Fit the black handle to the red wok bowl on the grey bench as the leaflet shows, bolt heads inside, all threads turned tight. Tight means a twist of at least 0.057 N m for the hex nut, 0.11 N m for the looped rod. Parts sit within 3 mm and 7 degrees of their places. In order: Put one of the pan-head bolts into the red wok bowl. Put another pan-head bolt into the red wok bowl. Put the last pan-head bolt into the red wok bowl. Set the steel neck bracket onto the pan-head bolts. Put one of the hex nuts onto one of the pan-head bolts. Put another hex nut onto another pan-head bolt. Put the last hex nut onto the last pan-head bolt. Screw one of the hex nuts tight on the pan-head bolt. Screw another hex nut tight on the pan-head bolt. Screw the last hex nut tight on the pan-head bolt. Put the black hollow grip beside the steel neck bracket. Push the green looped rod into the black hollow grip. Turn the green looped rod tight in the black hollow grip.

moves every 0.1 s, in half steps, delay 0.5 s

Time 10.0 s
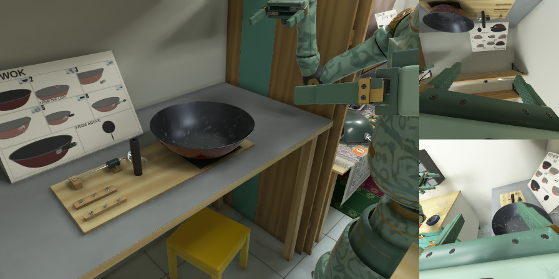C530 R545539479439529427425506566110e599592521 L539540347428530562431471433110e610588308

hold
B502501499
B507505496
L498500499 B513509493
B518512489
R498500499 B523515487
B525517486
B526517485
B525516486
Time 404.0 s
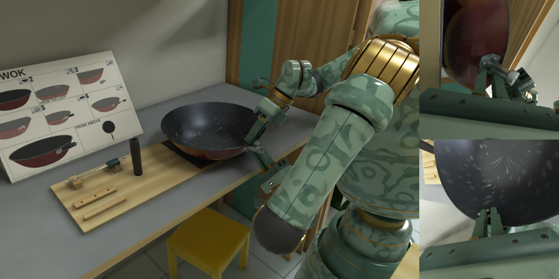C530 R532612440447584485544542580009e592593508 L535613440447445564526417450012e535604352

L499502502473474529500
L500500500494492508510
L500498500516516482505
L500498500532536460500
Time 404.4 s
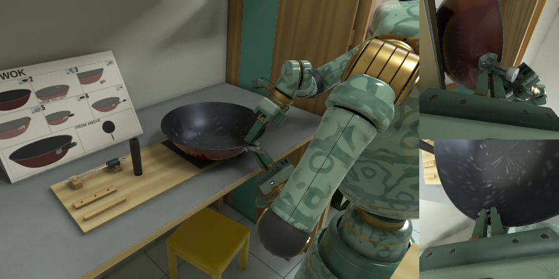C530 R532612441447584485544542580009e592593508 L535614440446444563547418468007e536605351

L500498500540544449500
L501496498541542452500
L501496498527528471500
L501498498505508494488
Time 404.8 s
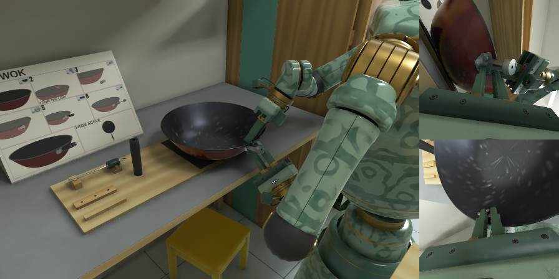C530 R532612440447584485544542580009e592593508 L535614440446444563563424486016e539605350

L500500500484482518500e504502497
L499502502466464539500
L499502502459456548500
L499502502460458547500
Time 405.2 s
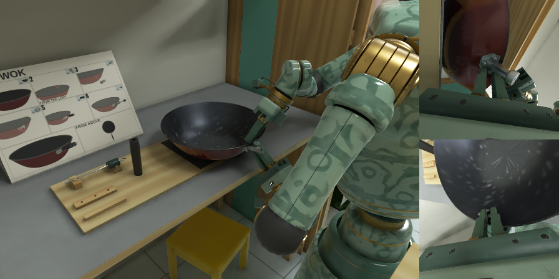C530 R532612441447584485544542580009e592593508 L535613440446445563526417450012e535604352

L499502502475474530500
L500500500494494508510
L501498498517518480504
L501498498533536459500
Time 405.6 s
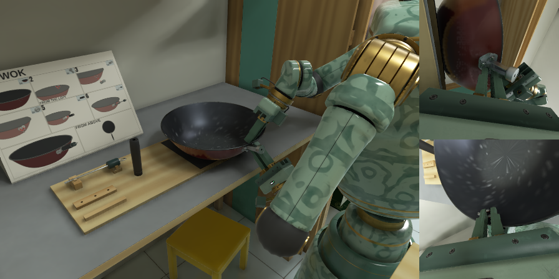C530 R532612441447584485544542580009e592593508 L535614440446445564547418468008e536604351

L501496498541544452500e474490516
L501496498540542453500
L501496498525526470500
L501498498506506492488
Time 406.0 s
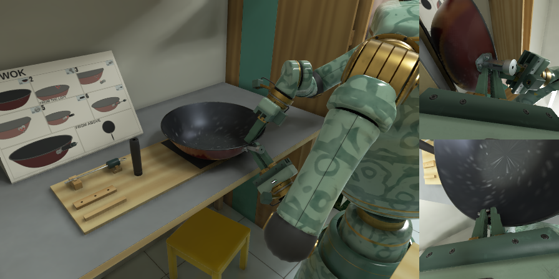C530 R532612441447584485544542579009e592593508 L535614440446444563563423486016e539605349

L500500500485482519500
L499502502467464541500
L499504502459456548500
L499504502460458547500e516506490
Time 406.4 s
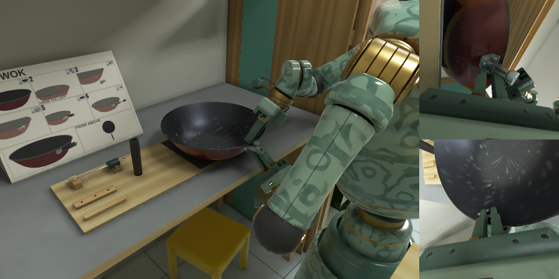C530 R532612441447584485544542580009e592593508 L535613440447445564526417450012e535604352

L499502502473474529500
L500500500492494507510
L500498500515516481505
L501498498533534459500
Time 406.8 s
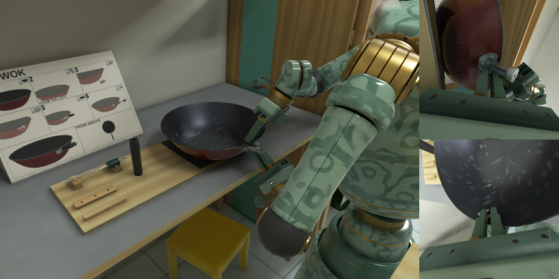C530 R532612441447584485544542580009e592593508 L535614440446444563547418468007e536604351

L501496498542544450500
L501496498540542453500
L501498498525526470500
L500498500506506492488
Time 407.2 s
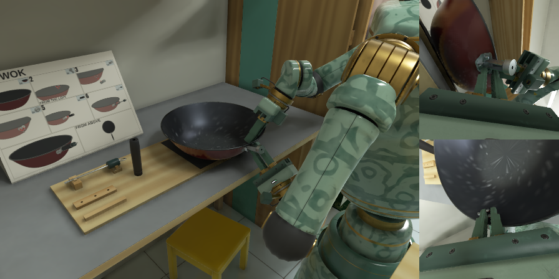C530 R532612440447584485544542580009e592593508 L535614440446444564563423486015e539605350

L500500500485484519500
L499502502467464541500e513506493
L499502502458456550500
L499502502460458547500
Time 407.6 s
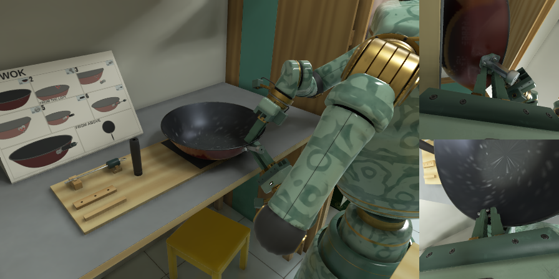C530 R532612440447584485544542580009e592593508 L535613440446445564526417450012e535604352

L499502502474474527500
L500500500490490511510
L498500499499498502505
hold
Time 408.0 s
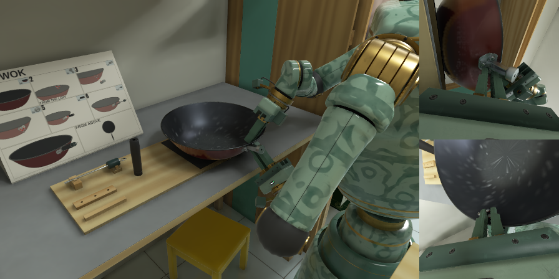C530 R532612441447584485544542580009e592593508 L535614440446444563547418468008e536604351

hold
hold
hold
L500498500518520478500
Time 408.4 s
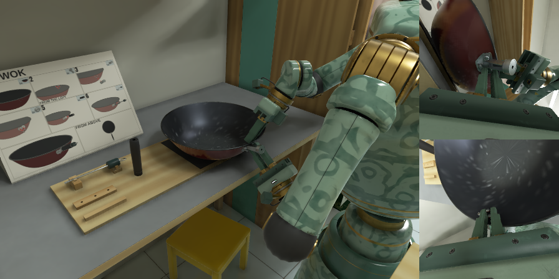C530 R532612441447584485544542579009e592593508 L535614440446444564565425489014e539605349

L503496499537538456500
L503496499544546446500
L501496498541544452500
L501496498527528471500e480492512
L501498498506506492488
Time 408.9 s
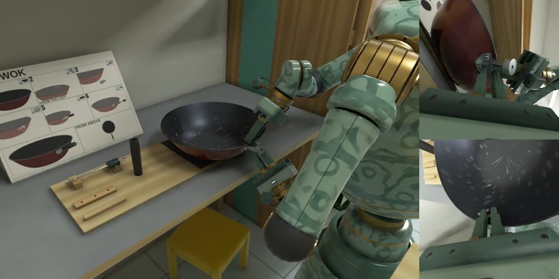C530 R532612440447584485544542580009e592593508 L535614440446444563564424487012e539605349

L500500500484482518500
L499500502468466540500
L499502502459458548500
L499502502461460545500
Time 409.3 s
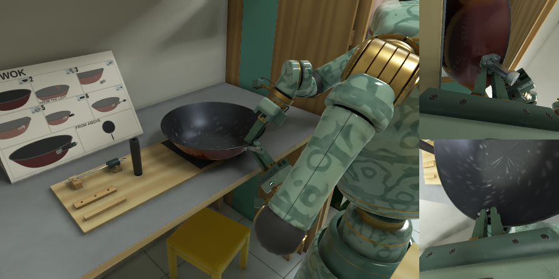C530 R532612440447584485544542580009e592593508 L535613440446445564525418449012e535604352

L499502502476474528500
L502500501495494506510
L502498501515516481504
L501496498532534460500
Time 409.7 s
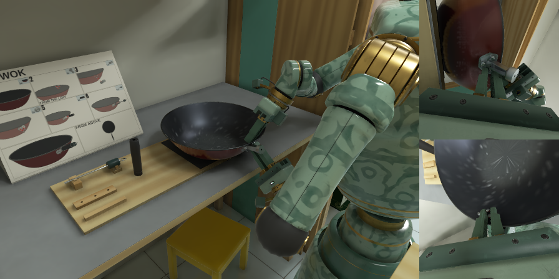C530 R532612441447584485544542580009e592593508 L535614440447444564545418466008e536604351

L501496498541542452500e474490516
L501496498539540455500
L501498498526526473500
L501498498505506494488
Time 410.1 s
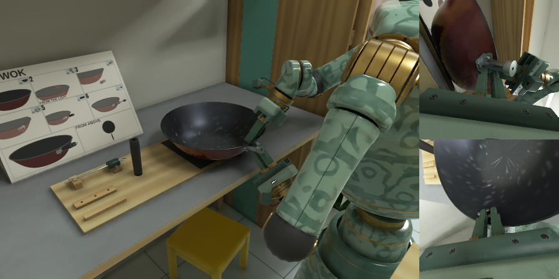C530 R532612441447584485544542580009e592593508 L535614440446445564560422483018e539605349

L500500500484484518500
L499502502468466540500
L499502502461458548500
L499502502461460545500
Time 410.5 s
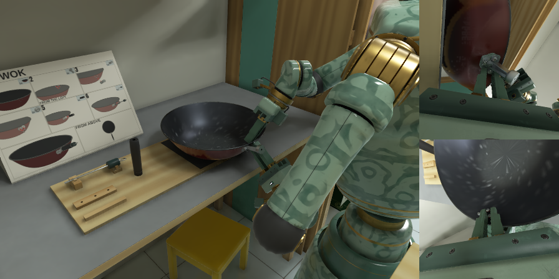C530 R532612441447584485544542580009e592593508 L535613440446445564524417449012e535604352

L499502502474474527500
L500500500494494508510
L502498501516516482505e486496509
L503498499532534460500
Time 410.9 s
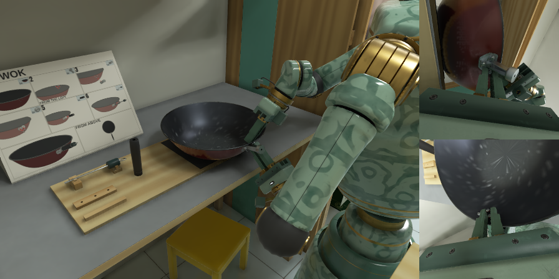C530 R532612441447584485544542580009e592593508 L535614440447444563546418466007e536604351

L501496498539542451500
L499496497539540452500
L501496498526526473500
L503498499507506495488
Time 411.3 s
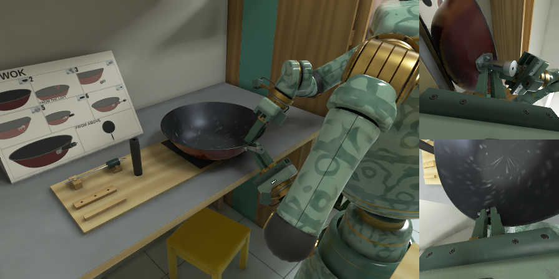C530 R532612441447584485544542579009e592593508 L535614440447444564561423483017e539605349

L500500500485482519500
L499502502467466537500
L499502502460458547500e515506490
L499502502460460547500
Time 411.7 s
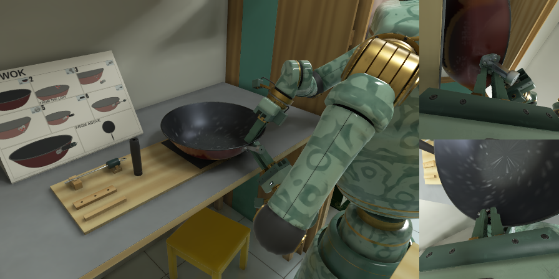C530 R532612440447584485544542579009e592593508 L535613440446445564524417449012e535604352

L499502502475474530500
L500500500495494506510
L500498500515516481504
L501496498532534460500
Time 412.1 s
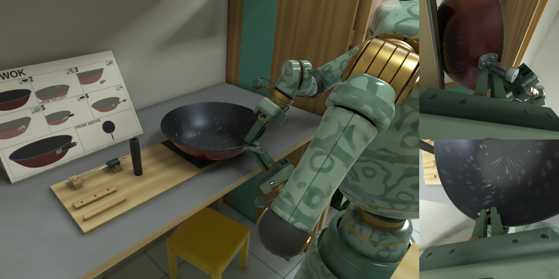C530 R532612441447584485544542580009e592593508 L535614440446445564545417466008e536604351

L501496498541542452500
L503496499540542453500
L503498499524526472500
L501498498505506494488
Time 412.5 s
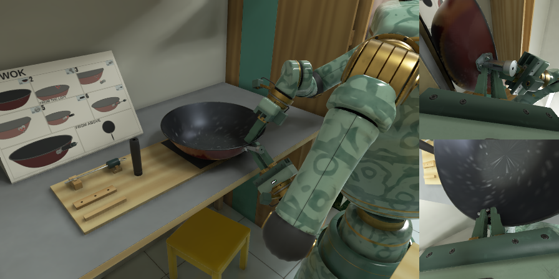C530 R532612441447584485544542579009e592593508 L535614440446445563560422483014e539605350

L500500500485484519500e503502499
L499502502468466540500
L499502502460458547500
L499502502461458545500
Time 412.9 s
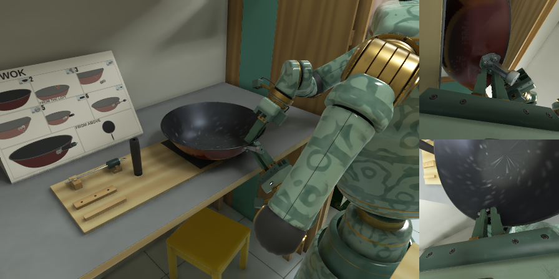C530 R532612441447584485544542580009e592593508 L535613440446445564524417449012e535604352

L499502502475474530500
L500500500494494508510
L500498500515518481505
L501496498532534460500
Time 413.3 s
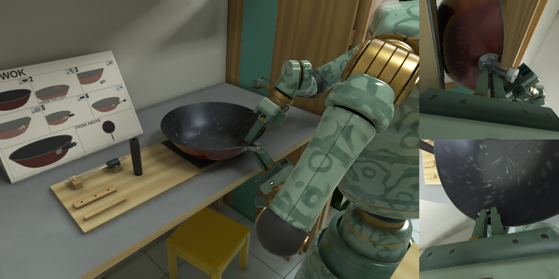C530 R532612441447584485544542580009e592593508 L535614440446445564545417466007e536604351

L501496498541542452500e476490516
L503496499540540453500
L501498498525526470500
L500498500505506494488
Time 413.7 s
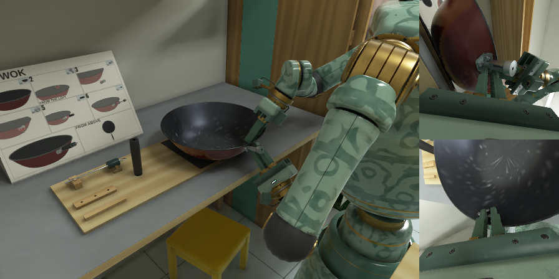C530 R532612441447584485544542579009e592593508 L535614440446444564561422484017e539605349

L500500500484484518500
L499502502468466540500
L499502502461458549500
L499502502461460545500
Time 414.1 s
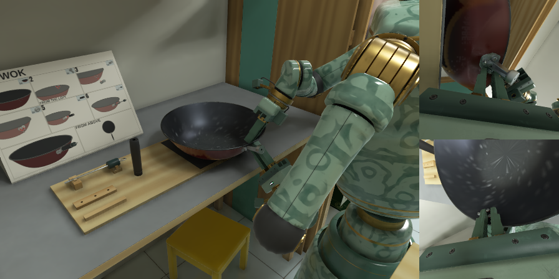C530 R532612440447584485544542580009e592593508 L535613440446445563524418449012e535604352

L499502502474474527500
L500500500494494508510
L500498500516516482504e485496510
L501496498532534460500
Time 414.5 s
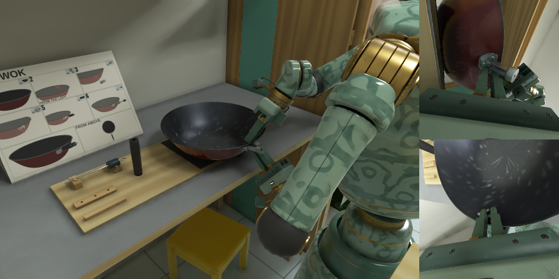C530 R532612441447584485544542579009e592593508 L535614440446444564545418466008e536604351

L501496498541542452500
L501496498540540453500
L503498499524526472500
L501498498505506494488
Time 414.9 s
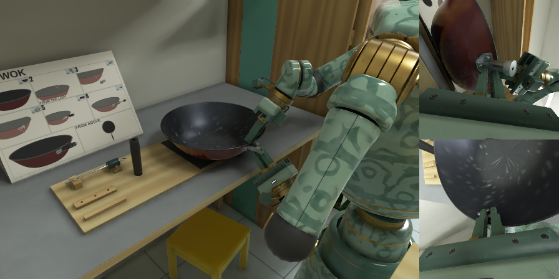C530 R532612441447584485544542579009e592593508 L535614440447444564561422483017e539605349

L500500500485482519500
L499502502468466540500
L499502502460458547500e516506490
L499502502461460545500
